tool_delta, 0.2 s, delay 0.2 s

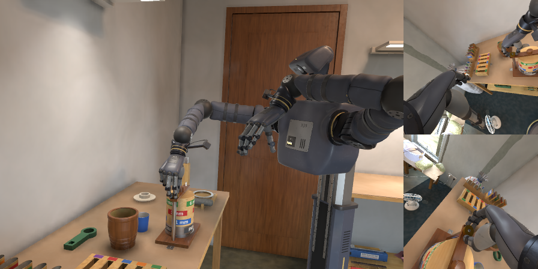R -80 338 989, 0 100 0, -28 0 -96, 21, tips 15 28 124, 24 64 126, 5 64 125, -9 41 58, -21 41 53. L 173 145 852, 0 100 0, 91 0 42, 96, tips 15 12 123, 21 -106 124, 4 -106 125, -13 -107 122, -28 -104 102. Base. Camera 528, 1 12 99, 100 -4 0

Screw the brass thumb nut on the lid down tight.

R500500501500501561485t504531487i497482494m500485493r499501498l500501498 L500501500500500500500 B500500500
